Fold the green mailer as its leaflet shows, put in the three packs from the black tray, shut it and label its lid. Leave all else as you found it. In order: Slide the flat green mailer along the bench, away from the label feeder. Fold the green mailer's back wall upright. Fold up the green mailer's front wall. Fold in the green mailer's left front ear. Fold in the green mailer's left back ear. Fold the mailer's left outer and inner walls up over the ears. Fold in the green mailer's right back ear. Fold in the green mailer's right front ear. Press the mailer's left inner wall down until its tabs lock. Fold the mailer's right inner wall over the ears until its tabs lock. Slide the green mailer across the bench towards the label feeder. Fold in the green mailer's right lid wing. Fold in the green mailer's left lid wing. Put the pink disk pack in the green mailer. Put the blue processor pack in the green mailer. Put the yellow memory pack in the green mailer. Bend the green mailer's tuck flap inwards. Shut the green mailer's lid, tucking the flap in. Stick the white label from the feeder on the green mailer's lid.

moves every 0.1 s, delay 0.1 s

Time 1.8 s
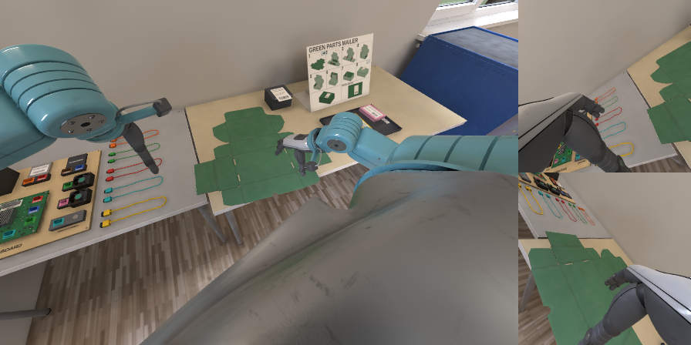C556 R527616339500600500437500578096t515488623i521606624m504606625e605582286 L435576315500600500563500422096t515512623i521394624m504394625e397535246 E460556

hold
B499497495
B498490483
B495480467
B492471452
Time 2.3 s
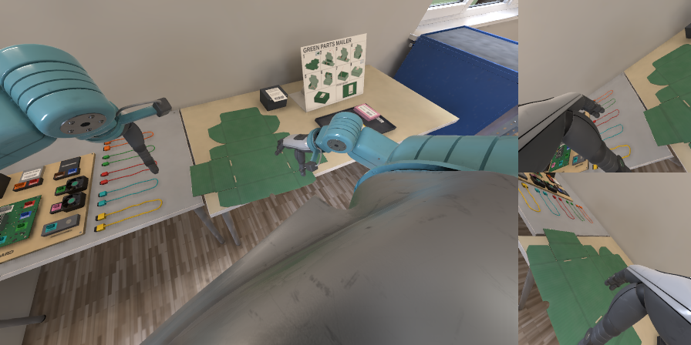C556 R527616339500600500437500578096t515488623i521606624m504606625e606582287 L435576316501600500563500422096t515512623i521394624m504394625e398535246 E461556

B490464441
B489460435
B489459433
B489461435
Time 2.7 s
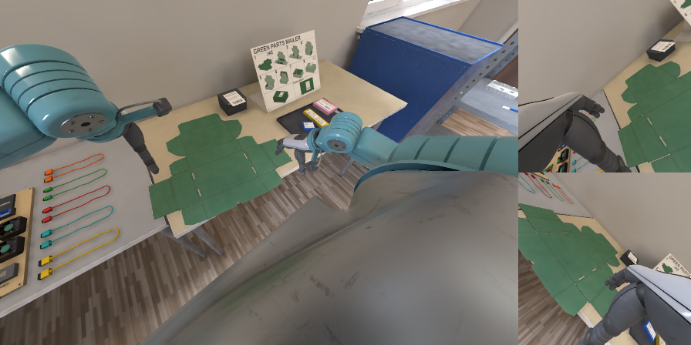C556 R527616339500600500437500578096t515488623i521606624m504606625e605582286 L435576315500600500563500422096t515512623i521394624m504394625e398535246 E460556

B490465441
B492471451
B495479465
B498489482
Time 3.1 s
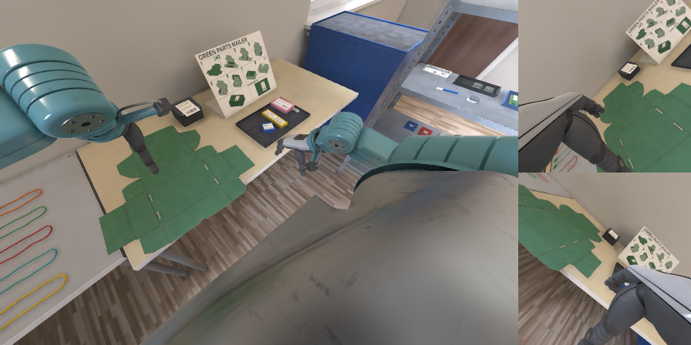C556 R527616339500600500437500578096t515488623i521606624m504606625e604582286 L435576315500600499563500422096t515512623i521394624m504394625e397535246 E460556

hold
hold
hold
hold
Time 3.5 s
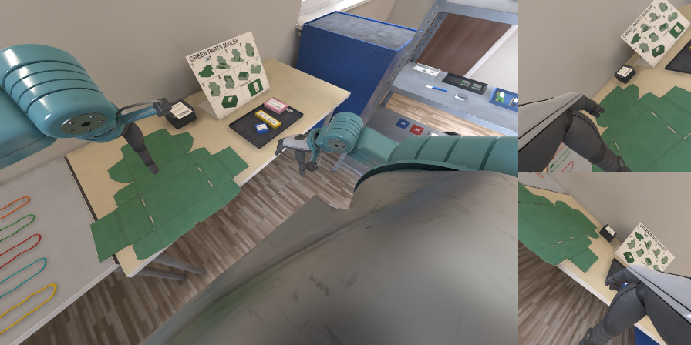C556 R527616339500600500437500578096t515488623i521606624m504606625e605582286 L435576316500600500563500422096t515512623i521394624m504394625e398535246 E460556

hold
hold
hold
E508499
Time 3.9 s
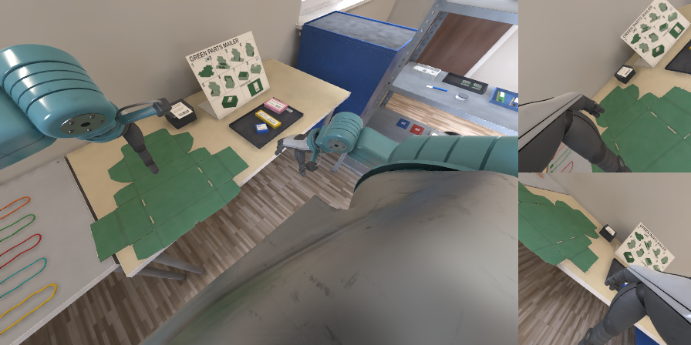C556 R527616339500600500437500578096t515488623i521606624m504606625e605582286 L435576315500600500563500422096t515512623i521394624m504394625e398535246 E460556

E532497
E565494
E595491
E612489
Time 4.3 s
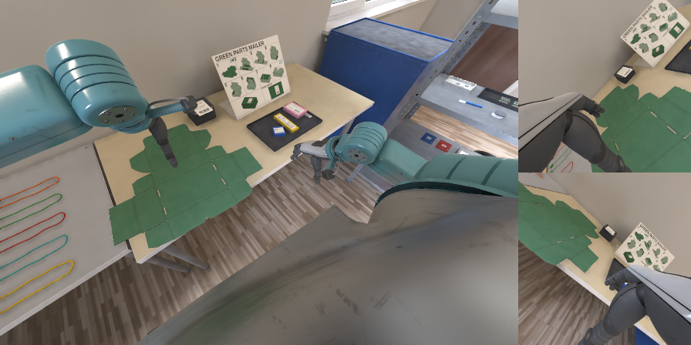C555 R550616330500600500456500590096t515488623i521606624m504606625e615583261 L455576328500600500544500410096t515512623i521394624m504394625e403536268 E473555

E612488
E593490
E560494
hold
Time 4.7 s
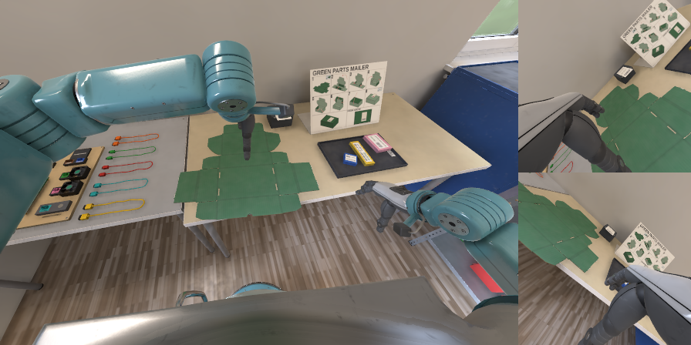C552 R586617300500600500497500600096t515488623i521606624m504606625e616584211 L499577337500600500503500400096t515512623i521394624m504394625e427537304 E498552

hold
hold
hold
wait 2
R492498524499500502500t500502501i500498501m500498500 L479511511499500498500t500498501i500502501m500502500
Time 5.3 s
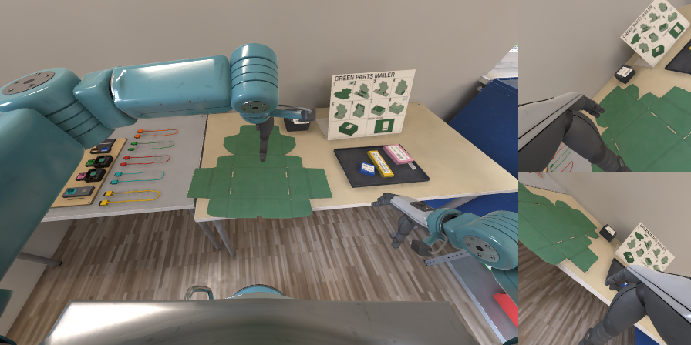C552 R589617296500600500501500600096t515488623i521606624m504606625e615584206 L503577337500600500499500400096t515512623i521394624m504394625e430537307 E500552

R484497548498500504500t500507501i500493501m500492500 L458522522498500496500t500493501i500507501m500508500
R481496559497500504500t500511501i500489501m500488500e505510574 L447529529497501495500t500489501i500511501m500512500
R480496558497500505500t500512500i500489500m500488500e493513569 L448528528497501495500t500488500i500511500m500512500
R481495557498500505500t500505500i500496500m500495500e483513565 L450526526498500495500t500495500i500504500m500505500
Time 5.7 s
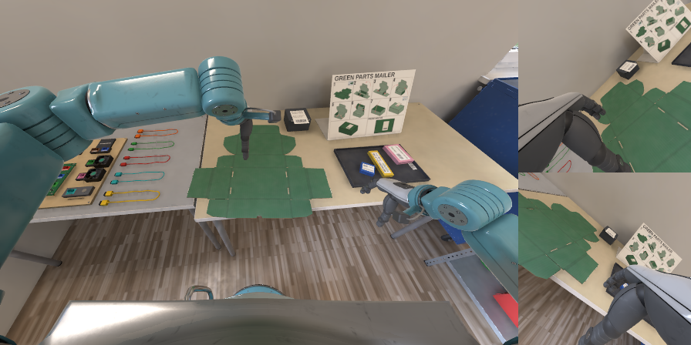C552 R583616315495600496501504600083t515497624i521596626m504596625e618588234 L486586346505600496498496400084t515503624i521404626m504404625e410544301 E500552

R481495557498499505500 L450526526498500495500
R480495558498499505500t500508501i500495501m500497500 L449527527497500496500t500492501i500505501m500503500
R480495558498500505500t500502500i500498500m500498500 L449528527497500496500t500498500i500502500m500502500e475509482
R480495558499500505500t500505500i500498500 L449527526498500495500t500495500i500502500e479508484
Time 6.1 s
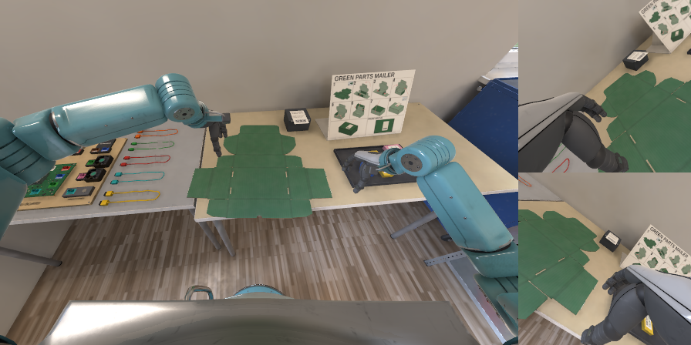C552 R574614340488599492500508600071t515504625i521590626m504592625e607590260 L465598357512599492498492400072t515496625i521409626m504408625e397550293 E500552

R481495558499500505500t500512500i500494500m500496500 L449527526498500495500t500488500i500506500m500504500e485509487
R480496558498500505500t500498500i500500499m500499500 L449527526498500495500t500502500i500500499m500501500e492510492
R481496554499500505500m500501500 L453525525498500496500m500499500e497509495
R488498534500500503500i500504500m500502500 L470516516499500498500i500496500m500498500
